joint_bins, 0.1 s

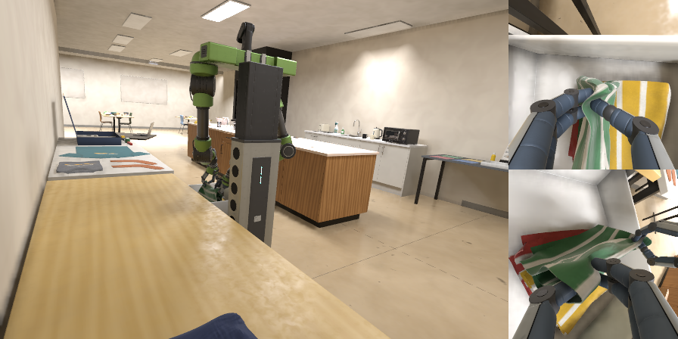R joints -61 -29 108 3 -61 65, 282 -5 771, 73 17 -67, 69 -27 68, 0, tips 0 -4 141, 12 6 144, -12 7 145. L joints -35 3 83 14 -64 113, 465 -14 760, 27 29 -92, -3 -95 -30, 0, tips 0 5 140, 12 -8 144, -12 -8 145. Torso joints 675. Base. Camera -1294 899 1309, 78 -59 -21, -59 -80 7

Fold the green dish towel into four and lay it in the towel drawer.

135 125 125 133 135 119 1 128 128 128 128 128 128 128 128 128 124 132 119 125 132 132 0 128 128 128 128 128 128 128 128 128 128 128 128 128
